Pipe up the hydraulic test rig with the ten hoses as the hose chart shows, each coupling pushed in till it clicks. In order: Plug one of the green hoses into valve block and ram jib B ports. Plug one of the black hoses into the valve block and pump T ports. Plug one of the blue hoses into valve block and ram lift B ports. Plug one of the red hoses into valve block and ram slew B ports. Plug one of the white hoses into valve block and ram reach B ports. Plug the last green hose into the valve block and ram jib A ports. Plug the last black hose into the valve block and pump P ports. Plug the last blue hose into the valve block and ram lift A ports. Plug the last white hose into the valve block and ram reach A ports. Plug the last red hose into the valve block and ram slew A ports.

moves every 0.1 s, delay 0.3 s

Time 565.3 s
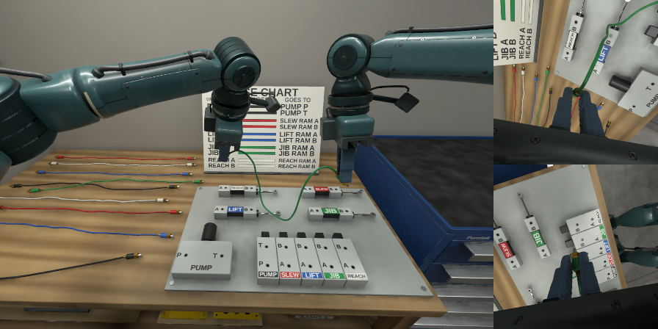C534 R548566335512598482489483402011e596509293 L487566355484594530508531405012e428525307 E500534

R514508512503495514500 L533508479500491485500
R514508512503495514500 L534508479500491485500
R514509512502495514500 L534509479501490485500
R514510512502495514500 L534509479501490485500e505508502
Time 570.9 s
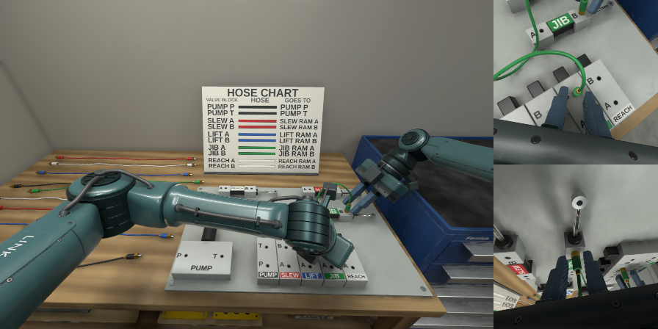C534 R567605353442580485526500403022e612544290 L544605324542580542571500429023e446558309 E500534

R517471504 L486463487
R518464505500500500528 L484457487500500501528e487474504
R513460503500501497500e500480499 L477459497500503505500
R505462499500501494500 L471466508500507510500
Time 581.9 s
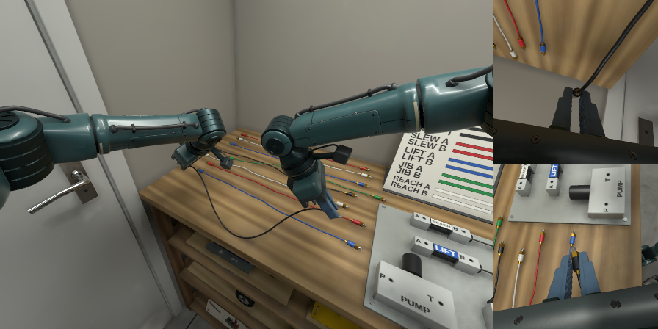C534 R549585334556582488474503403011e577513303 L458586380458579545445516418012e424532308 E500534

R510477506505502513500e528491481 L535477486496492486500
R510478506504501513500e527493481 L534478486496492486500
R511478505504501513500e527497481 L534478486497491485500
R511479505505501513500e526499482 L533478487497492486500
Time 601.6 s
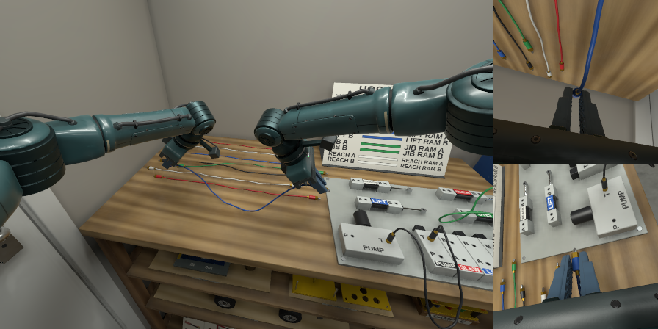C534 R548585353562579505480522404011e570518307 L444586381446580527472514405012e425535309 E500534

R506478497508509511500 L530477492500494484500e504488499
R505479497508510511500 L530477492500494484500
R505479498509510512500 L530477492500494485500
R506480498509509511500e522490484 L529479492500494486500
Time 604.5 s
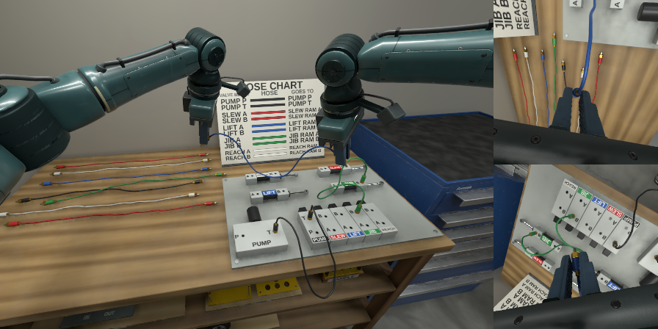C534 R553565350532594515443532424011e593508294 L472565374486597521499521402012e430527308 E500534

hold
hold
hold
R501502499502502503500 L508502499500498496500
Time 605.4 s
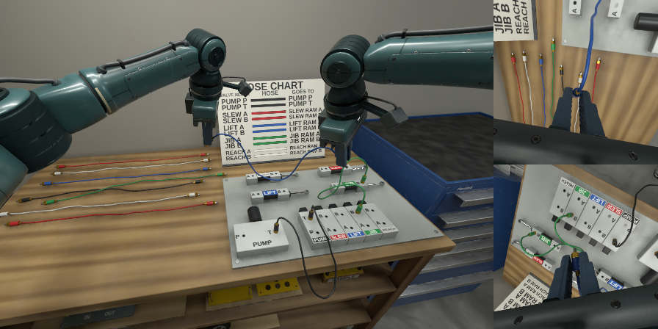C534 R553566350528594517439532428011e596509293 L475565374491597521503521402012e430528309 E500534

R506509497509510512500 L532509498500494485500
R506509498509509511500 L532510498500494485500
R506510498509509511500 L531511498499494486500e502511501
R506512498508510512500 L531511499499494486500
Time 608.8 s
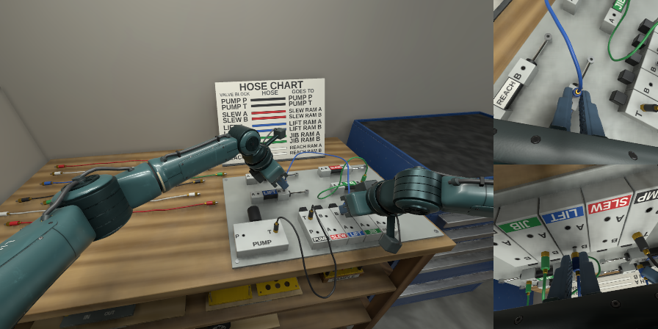C534 R562602349489580559402500481011e625535272 L527601373554580526543500410012e441560309 E500534

hold
R500507500 L500507500
R500511500 L500512500
R501515500 L500516500
R501517500 L500518500
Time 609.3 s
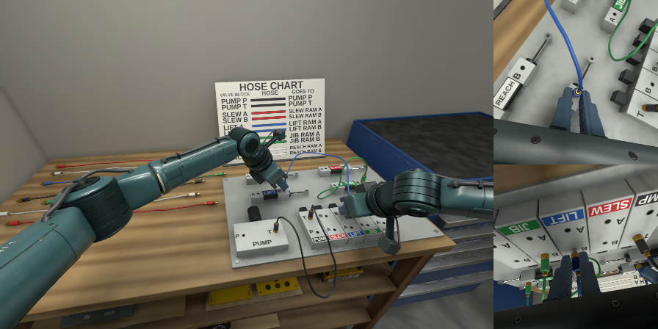C534 R562603349488580559402500481011e625536273 L527601373554580526543501410012e441561309 E500534

R501517500 L500518500
R501513500 L500515500
hold
R501512500 L499513500
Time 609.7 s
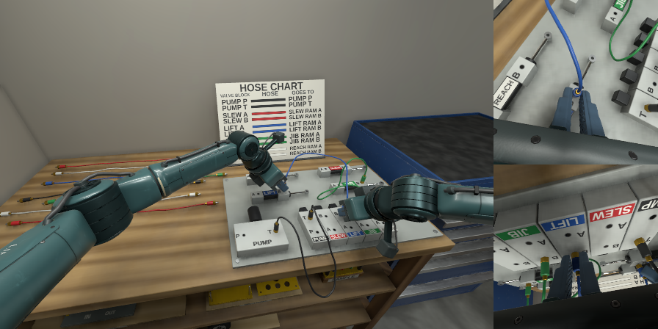C533 R563605350489579561402500481011e625537274 L527603374555579527543501410012e441562309 E500534

R501506500 L499507500
R501499500 L499500500
R501498500 L499499500
hold
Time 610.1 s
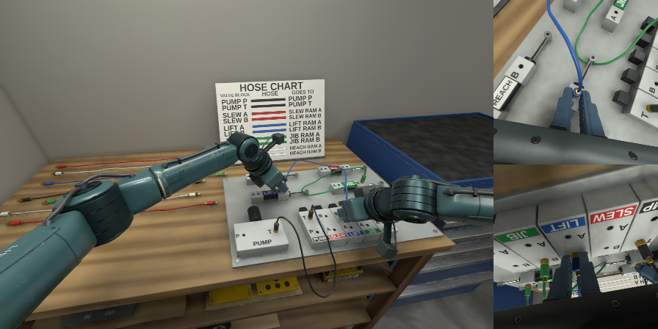C533 R563605350488578561402500481011e625537274 L527604374555579528543501410012e441563309 E500534

L499498500500500500500
hold
hold
R500499500 L499499500
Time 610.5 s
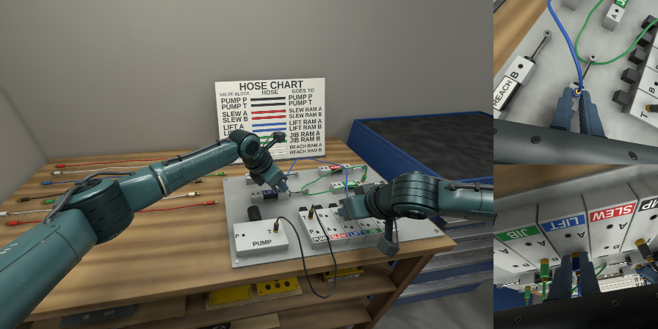C534 R562604349488580558402499481011e624536273 L527603373554580526543500410012e441562309 E500534

R500499500500500500511 L500500500500500500511
hold
R500500500
hold
R500499499e499496501 L499499499
R501489493 L494491497
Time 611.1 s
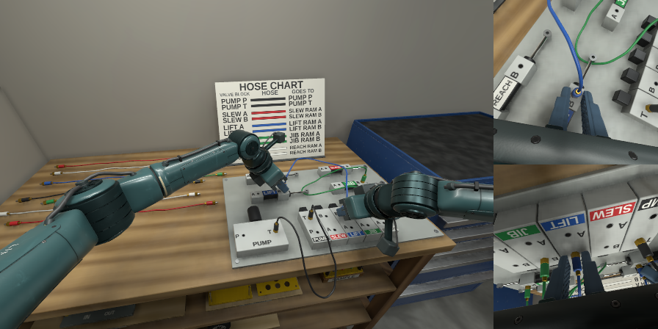C534 R562604349488580558402499481022e624536273 L527603373554580526543500410023e441562309 E500534

R502476486 L488480495
R504463481 L484468493e477484502
R503456481499500499528 L482461492500500500528
R499458487497497495500 L478461494500502503500
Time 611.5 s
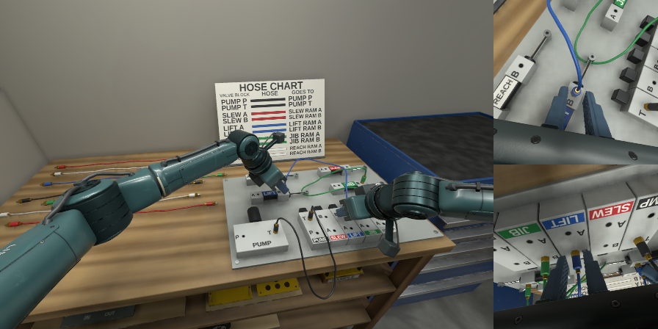C534 R562603348488580558402499481022e625535272 L526603372554580526543500410023e440562308 E500534

R494466494494493491500e493478507 L474464497499503507500
R491475499492490489500e487476517 L468472500499504511500
R490481501491490488500 L463480502499505514500
R490485502490489487500 L461485503499506515500
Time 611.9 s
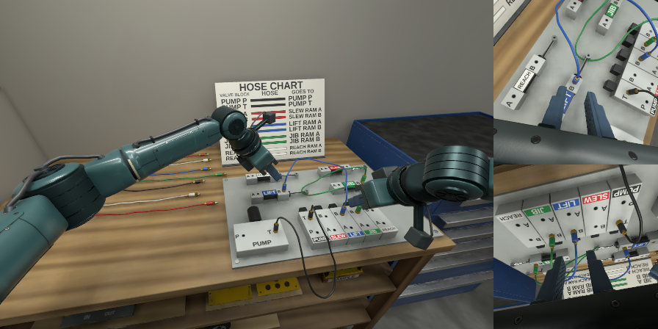C534 R563584340490582556403504478039e627529265 L516585369552582525542502409036e429551310 E500534

R490487503491489487500 L462487503499506515500
R490489504491490488500 L462489503499506515500
R490490504491490488500 L461489503499506516500
R490490503492489487500 L462490504500506516500e497481498
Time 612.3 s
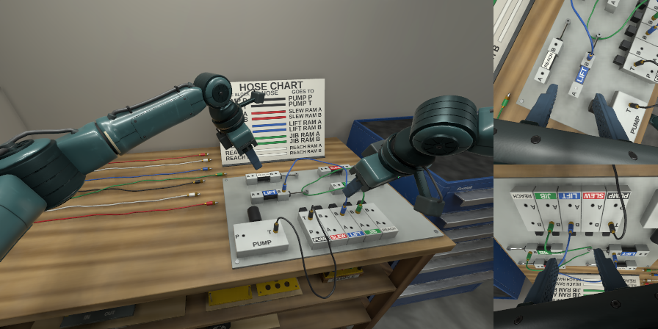C534 R559576341499590543410518461050e620520275 L500576370536591521533508406051e426542309 E500534

R491489503492489487500 L463490504500506515500
R491489504491490487500 L462490504499506515500
R491490504491490488500 L462490504499505516500
R491491504491489488500 L462490504500505516500
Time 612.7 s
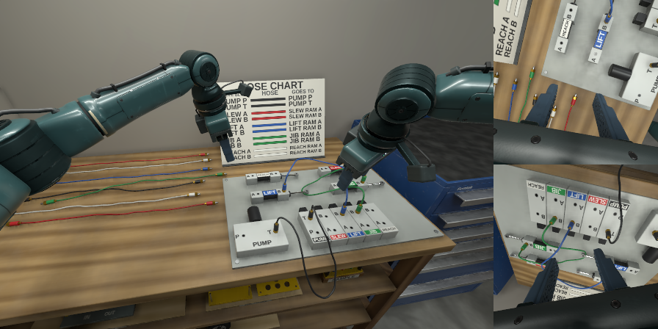C534 R555572342509594533420527446050e612514281 L485572371518597518523514404051e425536309 E500534

R492491504492490488500 L464490504500506515500
R493493504494492490500 L470492503499505512500
R495495503495494493500e483492507 L479495502499503509500
R498497501497497496500 L490497502
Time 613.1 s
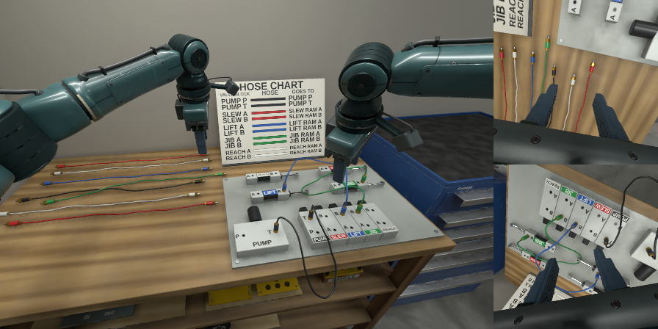C534 R552567343523595523436532431050e601509289 L469567373496599516511517402051e423531308 E500534

L497499501
hold
hold
hold
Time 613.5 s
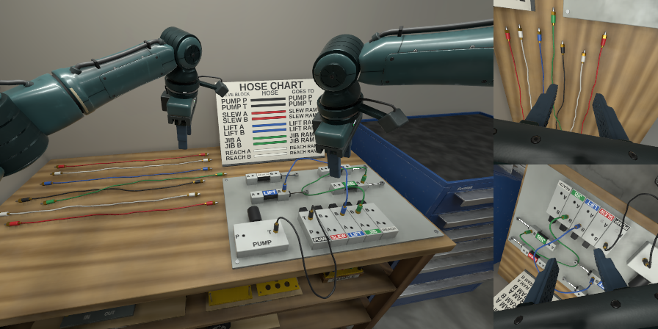C534 R549564345532593518446533423050e593506292 L459565374484597516504517402051e423528307 E500534

hold
L501501499
hold
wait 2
B501501504
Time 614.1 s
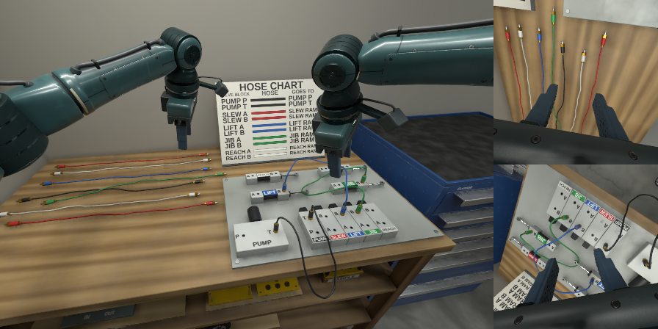C534 R549564344532593518446534423050e593506292 L459565373484597516504517402051e423528307 E500534

B504505517
B508510534
L498501501500500500500 B511514549
B513517559
R499500500 B514519564
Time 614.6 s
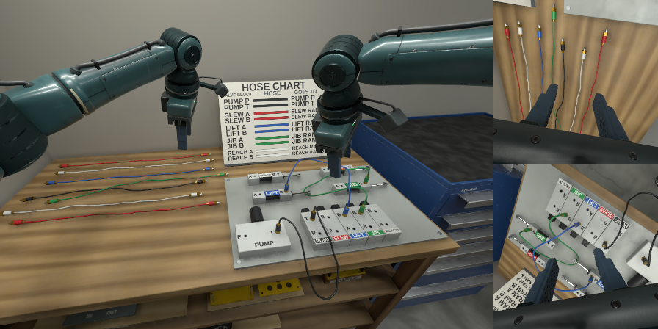C534 R549564345532593518446533423050e593506293 L459565373484597516504517402051e422528307 E500534

B514518563
L499500500 B512516557
B510513546
B507509531
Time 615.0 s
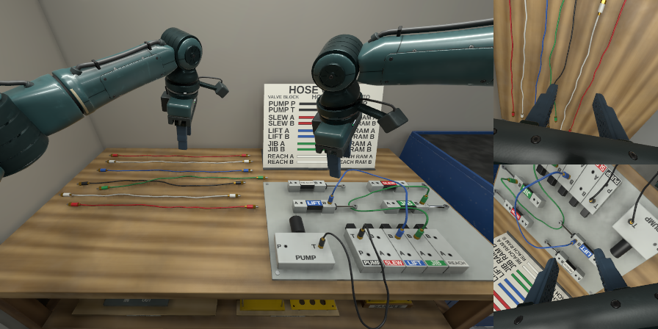C534 R549564344532593518446533423050e593506293 L459565373484597516504517402051e423528307 E500534

B503504513
hold
hold
R498504501498497497500 L491503501500501504500 B500500501
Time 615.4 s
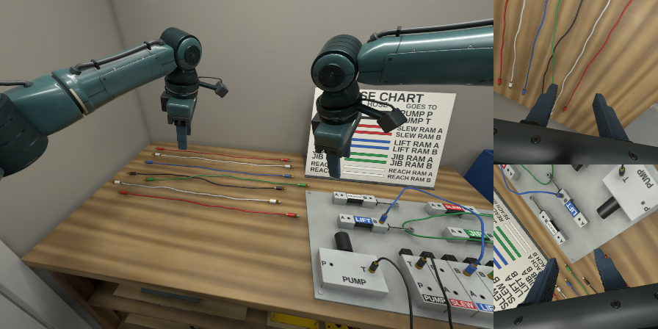C534 R549564344532593518446534423050e594506293 L459565373484597516504517402051e423528307 E500534

R495508503495494493500 L480508502500503507500
R493511504493492491500 L472512503499504511500
R492513504493491489500 L468514504499505513500
R493515504492490488500 L466514504500506514500
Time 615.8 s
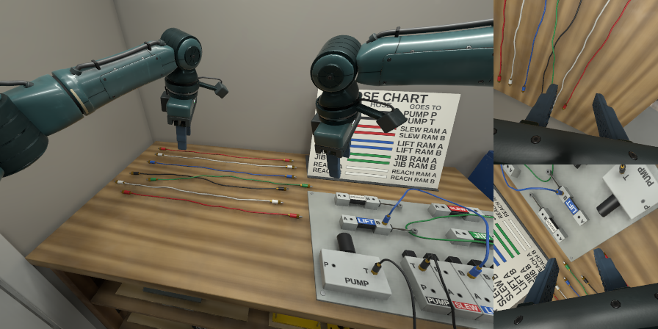C534 R549565345533593518448534421050e592506294 L458565374482597516503517402051e422528307 E500534

R492515504492490488500 L465515504500506514500
R492515505492490488500 L465516504500505515500
R492516505492490488500 L466516504499505515500
R492517505492490488500 L466516504499505514500e491503497
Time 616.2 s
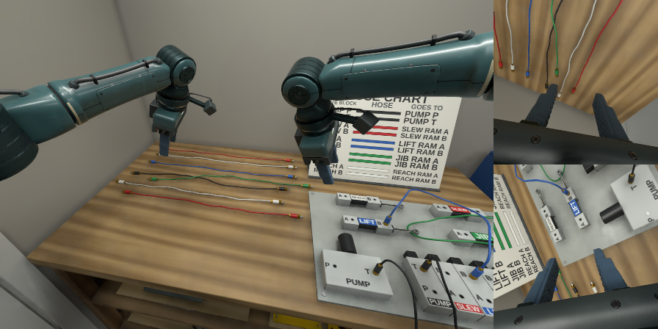C534 R546571347548587512467530411050e579509301 L443572375463591518491516402051e417531306 E500534

R492517505492489488500 L466517504500505514500
R492518505492489489500 L466518504500506514500
R492519505492490489500 L467520504500506514500
R492522505492490488500e471515507 L467522504500505515500
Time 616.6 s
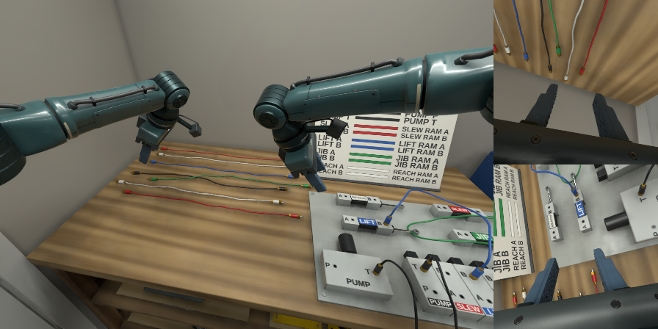C534 R542578349561578510486523404050e567514306 L427579377446582520481511403051e413533304 E500534

R492524506492490488500 L468524504499505514500
R492529506492490488500 L469528504499505513500
R492533505493490489500 L474531503500505511500
R494531503495493493500 L484528502500503508500
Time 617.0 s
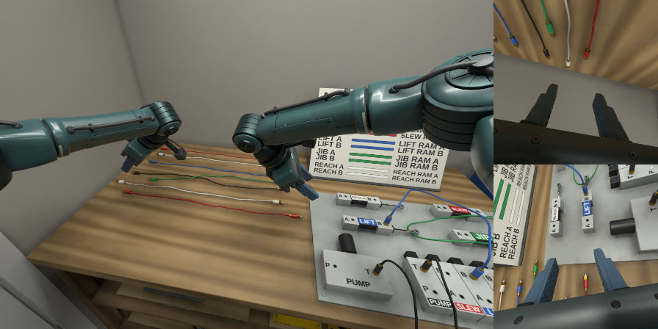C534 R539586351572569511502513401050e558519308 L415587378433570525472506404051e410537303 E500534

R497525502497496496500 L492521501500501504500
R500514501 L498511500
R500505500 L500504500
hold
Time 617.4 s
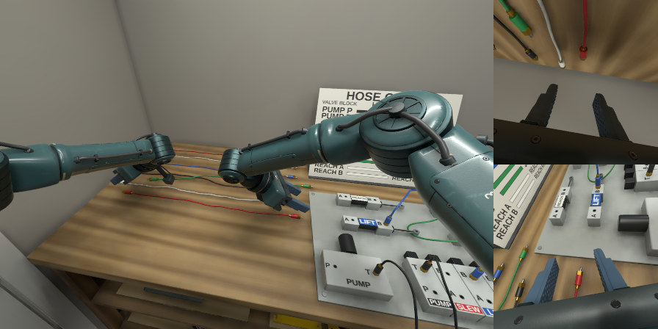C534 R536599353580559514516501401050e548531310 L404600380424558528465500406051e409544303 E500534

hold
hold
hold
hold
